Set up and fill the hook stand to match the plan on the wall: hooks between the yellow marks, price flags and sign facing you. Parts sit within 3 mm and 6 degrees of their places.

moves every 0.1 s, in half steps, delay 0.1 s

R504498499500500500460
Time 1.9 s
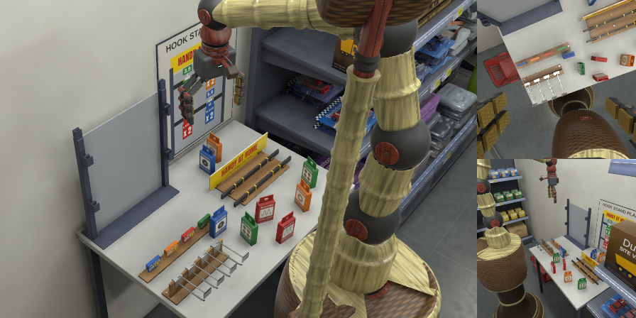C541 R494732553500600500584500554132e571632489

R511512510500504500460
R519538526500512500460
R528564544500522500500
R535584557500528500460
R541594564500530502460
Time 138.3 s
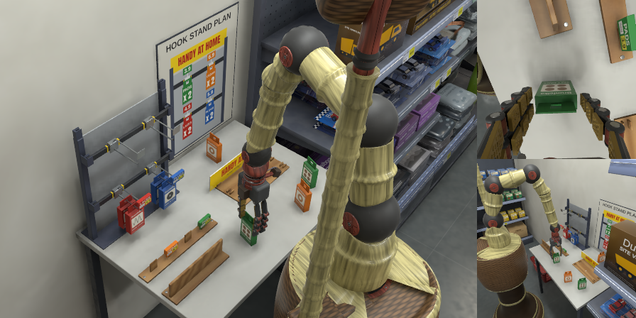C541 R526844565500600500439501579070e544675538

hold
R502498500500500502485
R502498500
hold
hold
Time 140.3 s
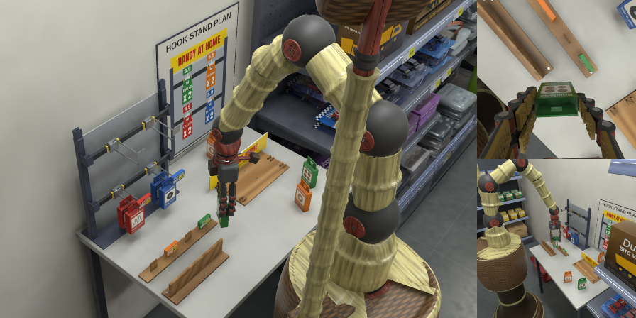C541 R501816557501600501479500598057e542658518

R396428475499556502500
R392430482499554502500
R390434489498554500500
R389438495498554500500
R397446500499550502500
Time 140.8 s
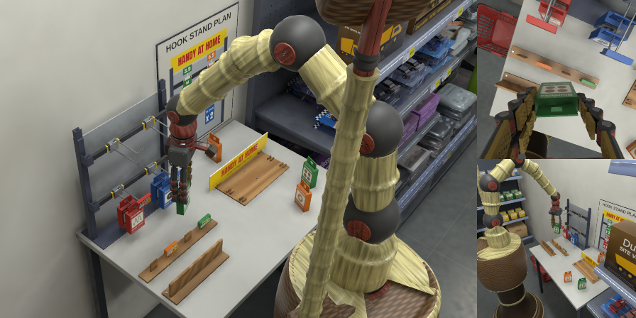C541 R472797552501600500530499595057e535654510

R410454503500544502500
R437464504500532502500
R460474504500522502500
R482486503
hold
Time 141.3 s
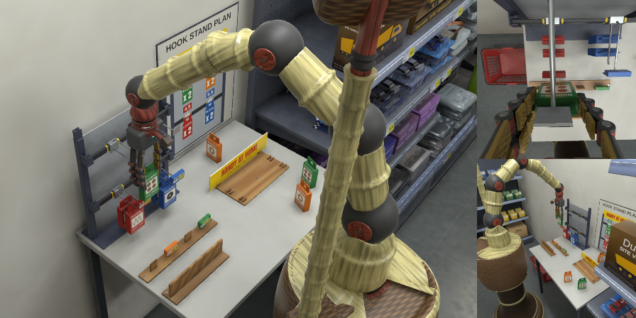C541 R451787552501600500562499578057e526657510

hold
hold
hold
hold
hold
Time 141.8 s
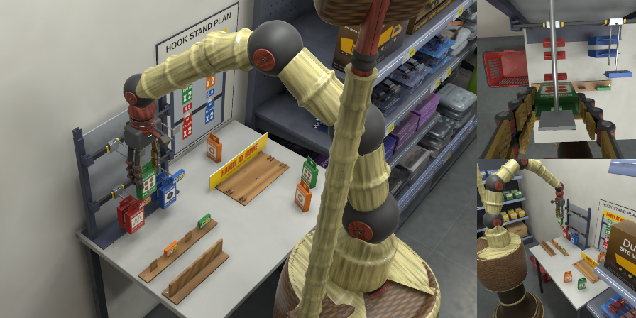C541 R450787552500600500563499578057e526657510

hold
hold
hold
hold
hold
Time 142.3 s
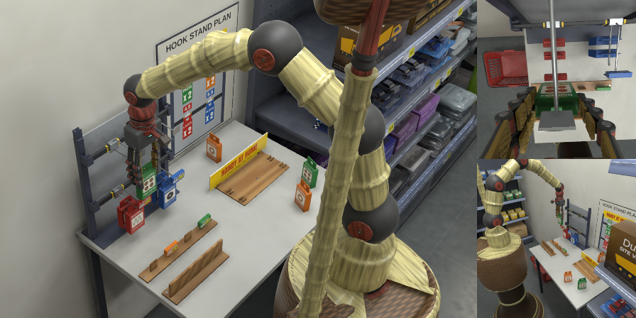C541 R450787552500600500563500578057e526657510

hold
hold
hold
hold
hold
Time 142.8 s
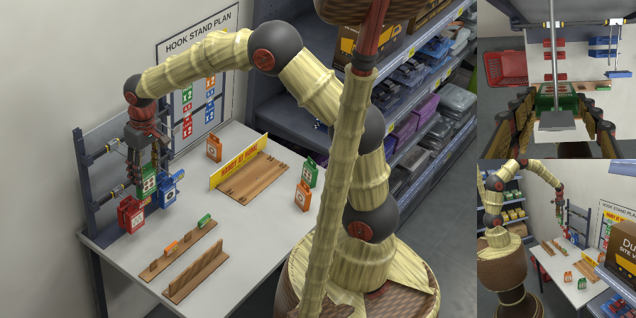C541 R450787552500600500563500578057e526657510

R500496500
R492494508
R484494517
R480496520
R478496520
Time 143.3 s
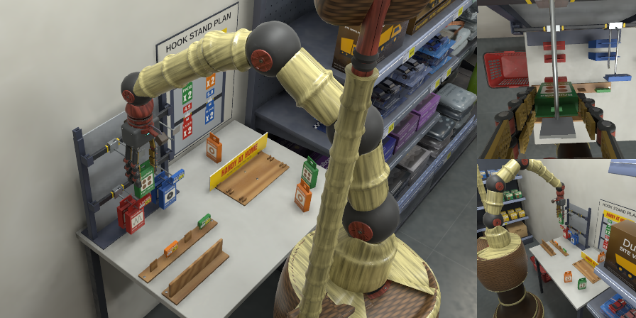C541 R448786554501600500562499578057e524659511

R480498518
R480498518500502502500
R477498522
R474496525
R472496526
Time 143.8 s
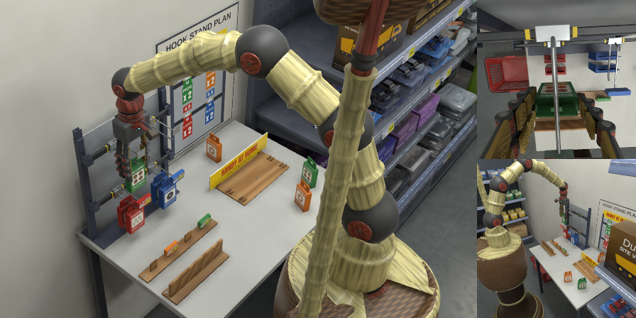C541 R441787560500600500563500578057e520663515

R471496524
R478496520
R484496517
R490500511
R495502505
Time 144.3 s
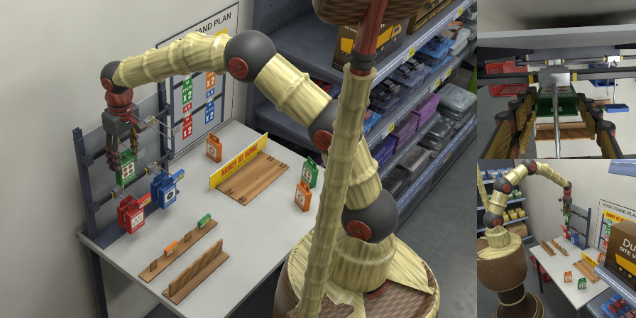C541 R433787566500600500563500577057e515669518

R500502500
R502498500
hold
hold
hold
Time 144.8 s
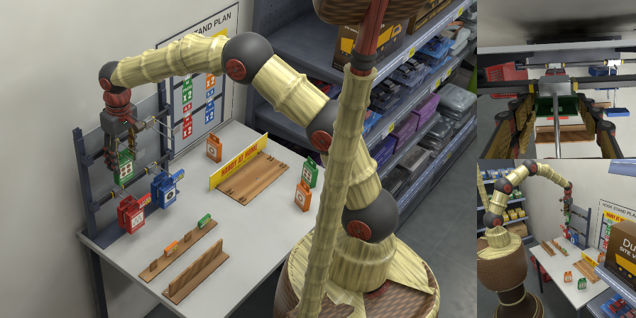C541 R432788567500600500563500578057e514670519

hold
hold
hold
hold
hold
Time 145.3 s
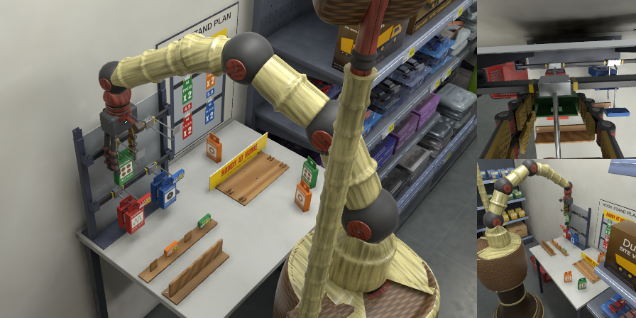C541 R432788567500600500563500578057e514670519

hold
hold
hold
hold
hold
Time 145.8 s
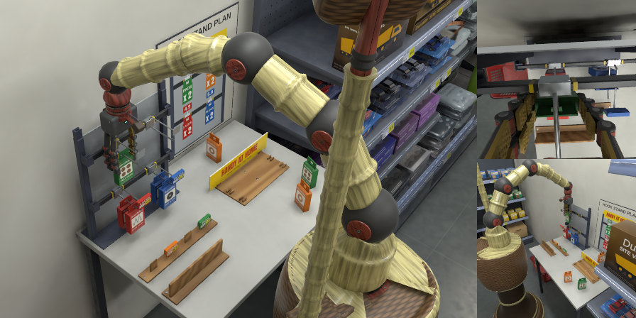C541 R432788567500600500563500578057e514670519

hold
hold
hold
hold
hold
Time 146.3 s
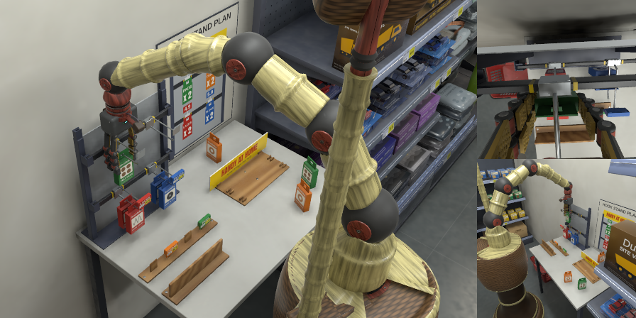C541 R432788567500600500563500578057e514670519

hold
hold
hold
hold
hold
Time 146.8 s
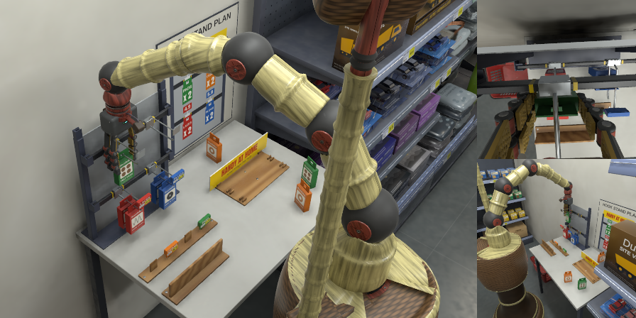C541 R432788567500600500563500578057e514670519

hold
hold
hold
hold
hold
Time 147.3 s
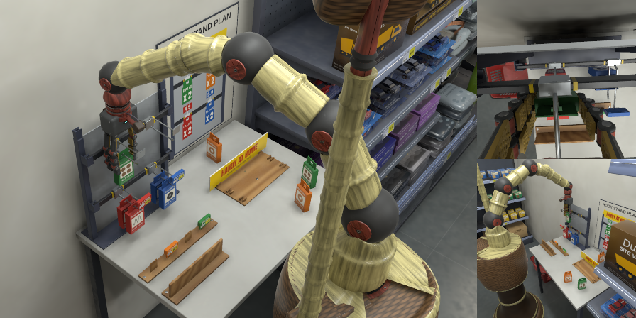C541 R432788567500600500563500578057e514670519

hold
hold
hold
hold
hold
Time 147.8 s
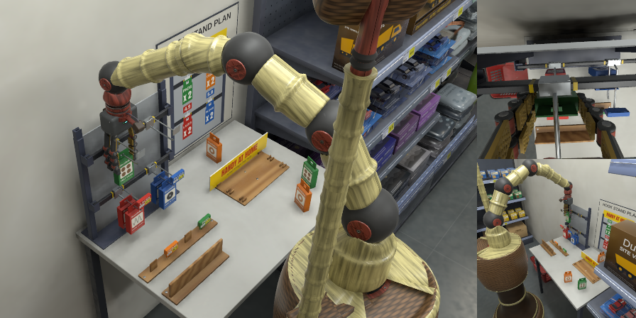C541 R432788567500600500563500578057e514670519

hold
hold
hold
hold
hold
